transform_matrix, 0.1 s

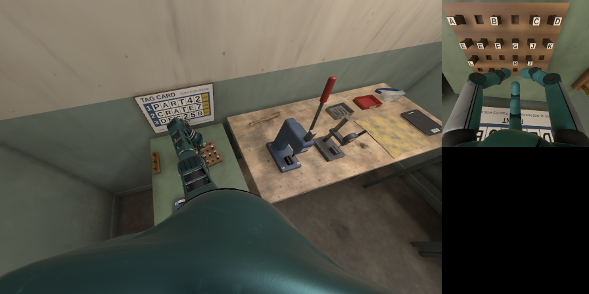R 552 218 103, 13 8 -99, -7 99 8, 21, tips 0 -19 152, 16 9 153, -16 9 153. Base. Camera 99 9 858, 53 7 -84, 12 -99 0
matrix: -0.990 -0.066 0.126 0.552 -0.055 0.995 0.084 0.218 -0.131 0.077 -0.988 0.103; gripper: 0.021; thumb: 0.000 -0.019 0.152; index: 0.016 0.009 0.153; middle: -0.016 0.009 0.153
base: 0.000 0.000 0.000

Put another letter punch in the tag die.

matrix: -0.990 -0.067 0.125 0.552 -0.056 0.995 0.084 0.218 -0.130 0.076 -0.989 0.090; thumb: 0.000 -0.018 0.152; index: 0.016 0.010 0.153
